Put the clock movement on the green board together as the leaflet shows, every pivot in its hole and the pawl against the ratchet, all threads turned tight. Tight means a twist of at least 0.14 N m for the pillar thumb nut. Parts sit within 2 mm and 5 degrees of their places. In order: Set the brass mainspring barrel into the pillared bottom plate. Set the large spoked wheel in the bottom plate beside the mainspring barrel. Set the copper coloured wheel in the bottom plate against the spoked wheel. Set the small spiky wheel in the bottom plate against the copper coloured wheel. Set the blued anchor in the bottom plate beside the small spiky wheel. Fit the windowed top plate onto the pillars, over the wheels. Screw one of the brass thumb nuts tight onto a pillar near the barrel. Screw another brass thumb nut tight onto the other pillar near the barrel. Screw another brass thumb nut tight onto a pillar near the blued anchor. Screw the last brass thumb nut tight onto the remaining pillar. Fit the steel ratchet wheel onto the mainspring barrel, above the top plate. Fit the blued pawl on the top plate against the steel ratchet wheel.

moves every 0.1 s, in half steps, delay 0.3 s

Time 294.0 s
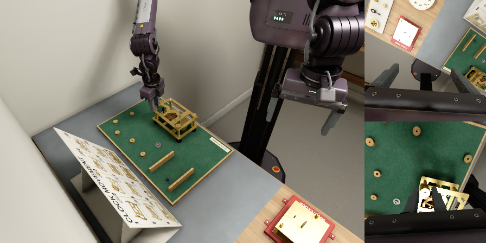C545 R468676445500600500541500591026e470567509 L565603351500600500407500537110e633522383

R501498502500500500474
hold
hold
hold
hold
hold
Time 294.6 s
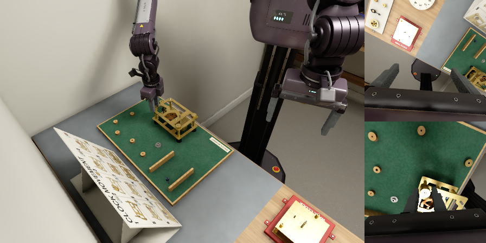C545 R467676445500600500537500593024e470567509 L565603351500600500407500537110e633522383

R503498500498508501500
R503498500498546501500
R503498500500586500500
R503498500500602500500
R503498500498600501500
R503498500498576501500
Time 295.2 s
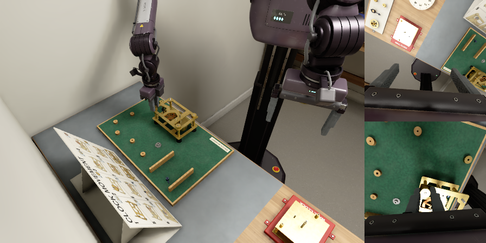C545 R467676445500600500551500586020e470567509 L565603351500600500407500537110e633522383

R503498500500550500500
R503498500500538500500
R503498500498536501500
R503498500498534501500
R503496500500540500500
